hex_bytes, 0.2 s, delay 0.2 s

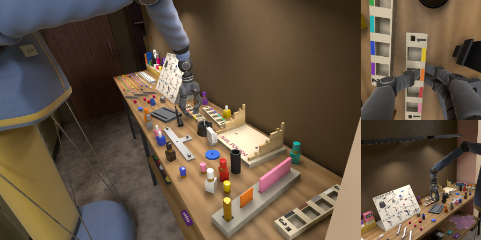R 2 476 1029, 1 100 0, -94 1 -34, 9, tips 0 -13 177, 15 18 178, -15 18 178. Base. Camera 1323, -6 45 89, 99 13 0

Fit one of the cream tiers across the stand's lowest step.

8007FF7DB800800800FFF8008CF7928007537B780075F7B7800800800
